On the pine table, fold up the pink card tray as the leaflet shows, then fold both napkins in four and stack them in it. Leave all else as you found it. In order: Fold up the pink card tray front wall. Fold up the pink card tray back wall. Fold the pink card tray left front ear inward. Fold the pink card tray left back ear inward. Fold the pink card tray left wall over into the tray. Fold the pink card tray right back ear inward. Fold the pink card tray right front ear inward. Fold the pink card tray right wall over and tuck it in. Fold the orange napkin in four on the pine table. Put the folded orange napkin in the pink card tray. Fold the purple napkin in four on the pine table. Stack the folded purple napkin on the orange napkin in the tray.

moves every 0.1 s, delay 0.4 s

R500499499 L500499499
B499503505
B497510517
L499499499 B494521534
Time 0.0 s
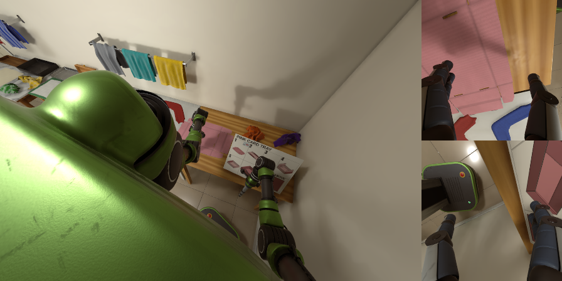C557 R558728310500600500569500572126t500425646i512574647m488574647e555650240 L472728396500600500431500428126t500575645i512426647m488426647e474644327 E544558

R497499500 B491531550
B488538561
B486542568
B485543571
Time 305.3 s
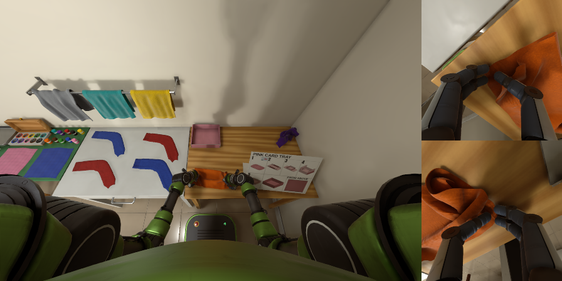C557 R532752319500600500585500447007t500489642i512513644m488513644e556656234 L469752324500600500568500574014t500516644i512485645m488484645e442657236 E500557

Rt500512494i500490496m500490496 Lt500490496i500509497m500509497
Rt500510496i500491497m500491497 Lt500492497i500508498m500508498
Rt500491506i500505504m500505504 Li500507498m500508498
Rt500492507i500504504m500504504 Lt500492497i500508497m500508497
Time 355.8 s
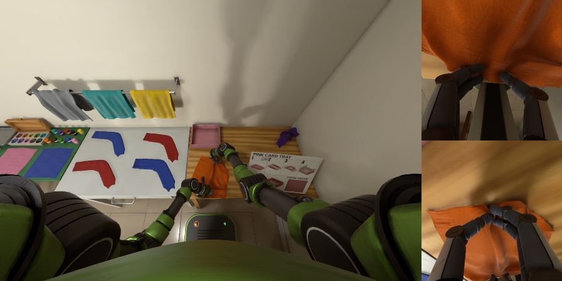C557 R509750364500600500594500466000t500495641i512506644m488507644e544647287 L489751303500600500600500499027t500522645i512479646m488479646e438656234 E500557

Lt500483493i500514495m500514495
Lt500490496m500509497
Lt500493498i500508498m500506499
Li500506499m500504500
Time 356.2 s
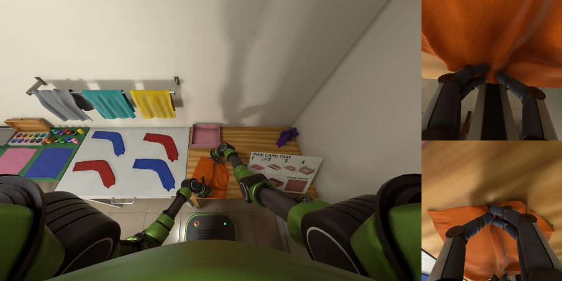C557 R509750364500600500594500466000t500495641i512506644m488507644e544647287 L489752303500600500600500499007t500511641i512488644m488487643e438656234 E500557

Lt500495499i500505499m500505499
Lt500494499i500506499m500506499
Lt500493498i500506498
Lt500493497i500507498m500507498
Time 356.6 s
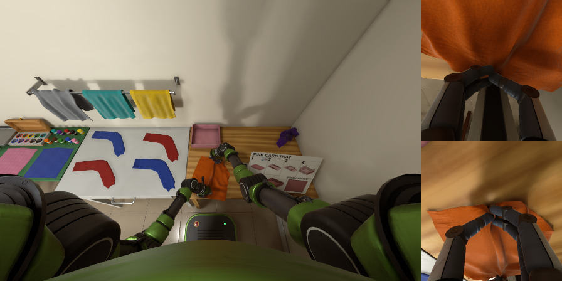C557 R509750364500600500594500466000t500495641i512506644m488507644e544647287 L489752303500600500600500499000t500503639i512495642m488495642e438656234 E500557

Lt500492496i500508497m500508497
hold
Lt500492496i500508497m500508497
Lt500491496
Li500508497
Lm500508497
Li500509496
R500495499500499500500 L500496500500502500500t500490495m500509496
R500490499 L500492500500504500500
R499485499500498500500 L500486501500507500500i500509496
R499481500 L499483501500509500500t500490495m500509496
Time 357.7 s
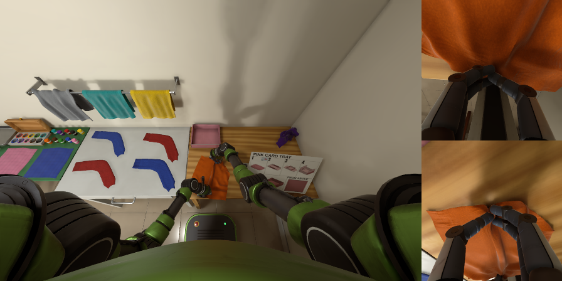C557 R509750364500600500594500466000t500495641i512506644m488507644e544647287 L489752303500600500600500499000t500502640i512497644m488497644e438656234 E500557

R498478501 L499479502500511500500t500508505i500496503m500496503
R497475502 L498476503500511501500t500505505i500499503m500499503
R496473504 L497472504501511502500t500503504i500500502
R496472505 L495470506501510502500t500502501i500499500m500499500
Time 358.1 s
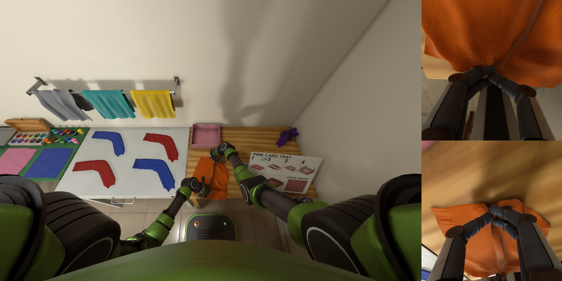C557 R509747364500600500594500467000t500495641i512506644m488507644e544648286 L489749303500600500600500495000t500502640i512497644m488497644e439656233 E500557

R496471506 L494468506501510503500t500492496i500507497m500507497
R497475505 L494473506500509502500t500484492i500513494m500513494
R498483503 Lt500481489i500516492m500516492
L498492501t500487493i500511495m500511495
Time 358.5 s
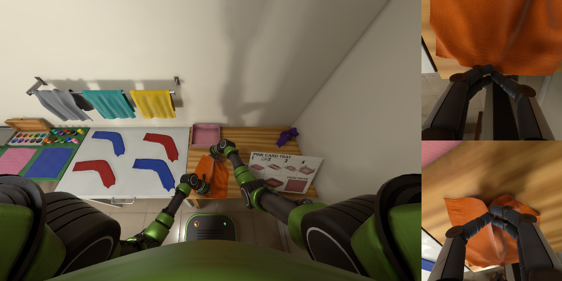C557 R508738365500600500595500467000t500495641i512506644m488507644e545650282 L488740305499600501598501481000t500506645i512495646m488495647e439656233 E500557

R500497500 Lt500494498i500505498m500505498
R500499500500501500500 Lt500502501i500500501m500499500
Lt500502501i500499501
Rm500489495
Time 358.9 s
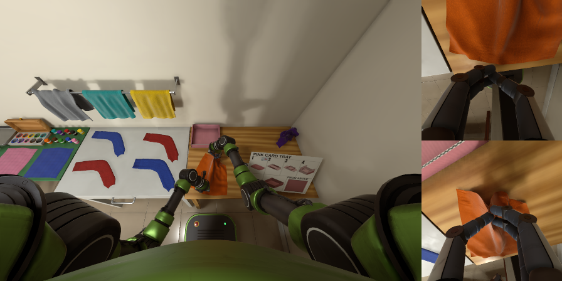C557 R507732367500600500595500467000t500495641i512506644m488507644e545650281 L486733307497600501596503474000t500502643i512498645m488498645e439656233 E500557

R500499499500500500500 Lm500501500
L501501500i500500499m500500501
L502503501t500504501i500497500m500497501
L503506502500499499500t500507501i500493500m500493501
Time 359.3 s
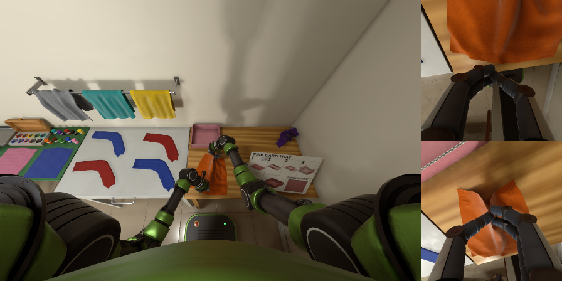C557 R507732367500600500594500467000t500495641i512506644m488506644e545650281 L486733307497600501596503474000t500505644i512496646m488496646e439656233 E500557

L504508502t500514501i500486501m500486500
L504508503500498499500t500507500i500492500m500493500
L505508503t500511500i500488500m500488500
L505508503500499499500t500504500i500495500m500495500
L505509503500499499500t500511500i500488500m500488500
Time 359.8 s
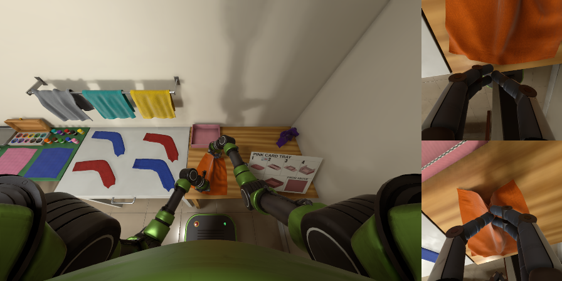C557 R507732367500600500594500467000t500495641i512506644m488506644e545650281 L487735307498600501597502474004t500511645i512491646m488490647e439656234 E500557

L504509503500499499500t500505500i500495500m500495500
L504509503500498499500t500511500i500488500m500488500
L504509503t500505500i500495500m500495500
L503509502500499499500t500509500i500491500m500491500
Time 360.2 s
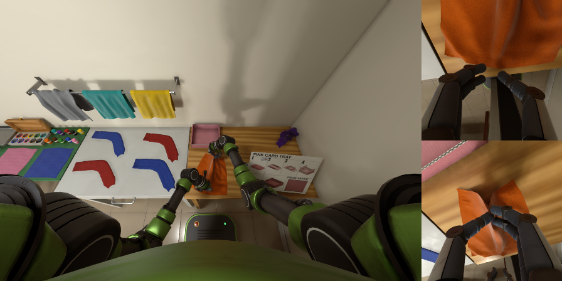C557 R507732367500600500594500467000t500495641i512506644m488506644e545650281 L488738309499600500597501476023t500521645i512480647m488480647e440657236 E500557

L502510500t500505500i500495500m500495500
L500510499t500507500i500493500m500493500
L500510499t500505500i500495500m500495500
L500510499t500505500i500495500m500495500
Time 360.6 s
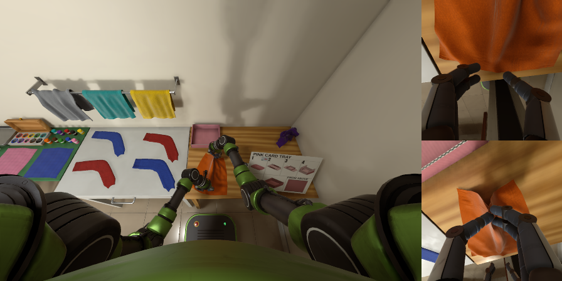C557 R507732367500600500594500467000t500495641i512506644m488506644e545650281 L490741310500600500597500477042t500530645i512471647m488471647e441657238 E500557

L500510499t500505500i500495500m500494500
L500510499i500496500
L500509499m500497500
hold
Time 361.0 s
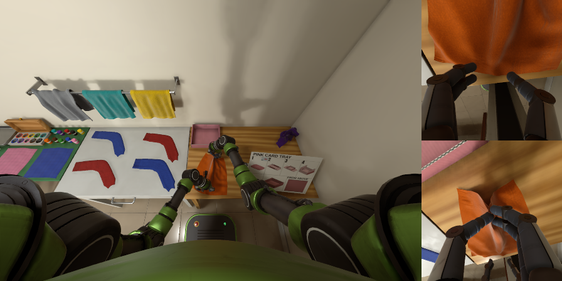C557 R507732367500600500594500467000t500495641i512506644m488506644e545650281 L490744310500600500597500477055t500537645i512465647m488465647e442657239 E500557

hold
hold
hold
L500503500
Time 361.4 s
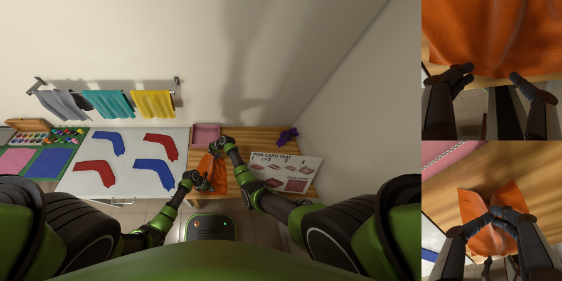C557 R507732367500600500594500467000t500495641i512506644m488506644e545650281 L490747310500600500597500477062t500540645i512461647m488461647e442657240 E500557

L500505500
L500508500
L500508499
L500509499
L500509498
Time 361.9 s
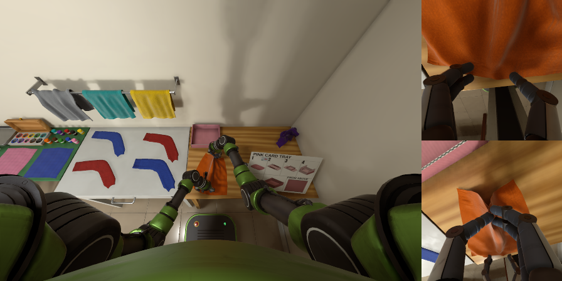C557 R507732367500600500594500467000t500495641i512506644m488506644e545650281 L490748310500600500597500477062t500540645i512461647m488461647e442657241 E500557

hold
hold
L500502499
Lt500494500i500505500m500505500
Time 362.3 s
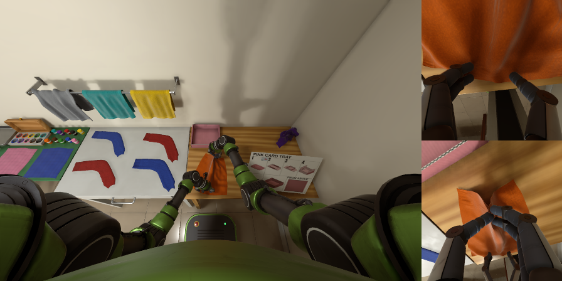C557 R507732367500600500594500467000t500495641i512506644m488506644e545650281 L490751310500600500597500477062t500540645i512461647m488461647e443657242 E500557

Lt500488498i500509499m500509499
Lt500484497i500513498m500513498
Lt500484496i500514498m500514498
Lt500491498m500510499
Lt500497501i500505501m500505501
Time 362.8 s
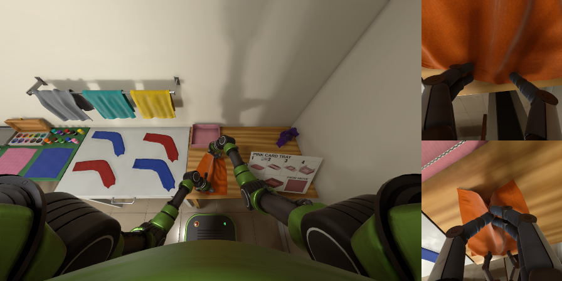C557 R507732367500600500594500467000t500495641i512506644m488506644e545650282 L490751310499600500597501477059t500538645i512462646m488461646e443657242 E500557

hold
Lt500502502i500500501m500500501
Lt500505502i500497501m500497501
Lt500509502i500493501m500494501
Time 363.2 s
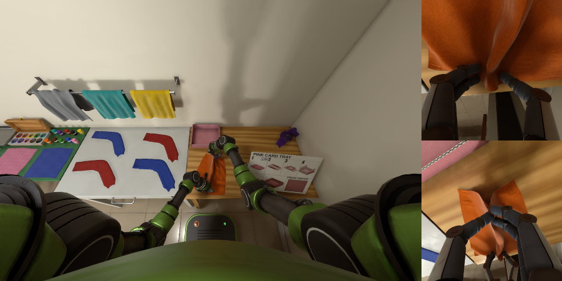C557 R507732367500600500594500467000t500495641i512506644m488506644e545650281 L490752310500600500597500477030t500522642i512476644m488475644e443657242 E500557

Lt500509501i500492501m500493501
Lt500509501i500492501m500492501
Lt500508501i500493501m500493501
L500502499i500494501m500494501
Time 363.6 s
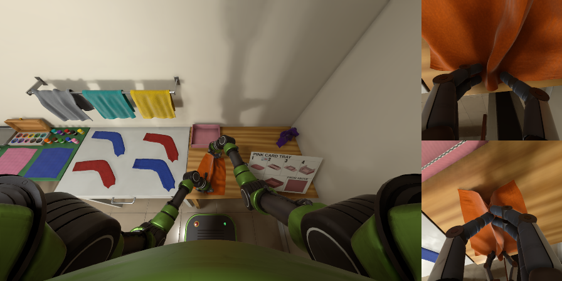C557 R507732367500600500594500467000t500495641i512506644m488506644e545650282 L490752310500600500597500477032t500525644i512476645m488475645e443657242 E500557

Lt500505500i500494501m500495501
Lt500497499i500501500m500501500
Lt500488498i500508499m500508499
Lt500479495i500514497m500514497
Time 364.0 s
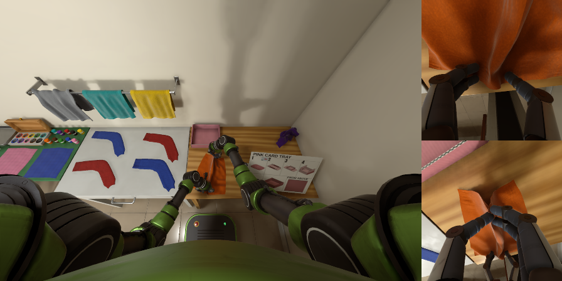C557 R507732367500600500594500467000t500495641i512506644m488506644e545650282 L490751310500600500597500477047t500533645i512469646m488469646e443657242 E500557

Lt500479494i500517497m500517497
Lt500484495i500515497m500515497
Lt500493499i500508499m500508499
Lt500500502i500503501m500502501
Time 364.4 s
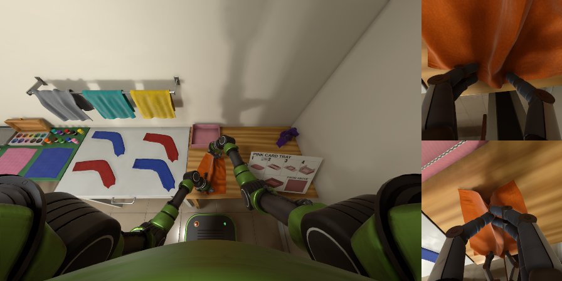C557 R507732367500600500594500467000t500495641i512506644m488506644e545650282 L490752310500600500597500477040t500528644i512471646m488471645e443657243 E500557

Lt500504503i500499502m500499502
Lt500506503i500497502m500497502
Lt500510503i500493502m500493502
Lt500511503i500490502m500490502
